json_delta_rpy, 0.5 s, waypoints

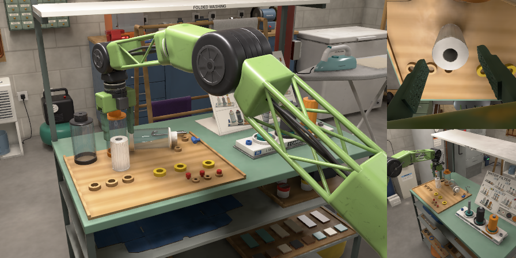R 1057 360 124, 0 -1 -100, 33 -94 0, 74. Base. Camera -56 568 592, 86 -35 -38, -38 -92 0

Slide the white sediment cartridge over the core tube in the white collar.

{"arm": {"position": {"x": 0.5, "y": 1.3, "z": -39.3}, "rotation": {"roll": 0.1, "pitch": 0.0, "yaw": 0.0}}}
